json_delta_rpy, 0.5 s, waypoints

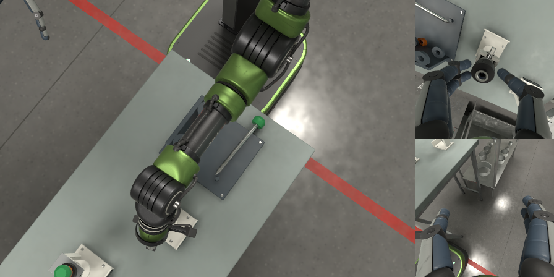R 547 -338 141, 70 36 -61, 47 -88 2, 126, tips 0 -75 146, 12 74 147, -12 74 147. L 700 242 175, -13 -4 -99, 94 31 -14, 46, tips 0 32 146, 12 -32 147, -12 -31 147. Base. Camera 690 358 1309, -17 -12 -98, -59 81 0

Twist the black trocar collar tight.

{"right": {"position": {"x": -0.7, "y": -0.5, "z": 0.1}, "rotation": {"roll": -0.1, "pitch": -0.1, "yaw": 0.0}}, "left": {"position": {"x": -1.9, "y": 0.6, "z": 0.2}, "rotation": {"roll": -0.3, "pitch": -0.1, "yaw": 57.3}, "grip": 0.37, "thumb": {"thumb_x": 0.0, "thumb_y": 0.2, "thumb_z": 0.1}, "index": {"index_x": 0.0, "index_y": -0.2, "index_z": 0.0}, "middle": {"middle_x": 0.0, "middle_y": -1.0, "middle_z": -0.1}}, "base": {"forward": -0.1, "left": 0.3, "turn_left": 0.0}}
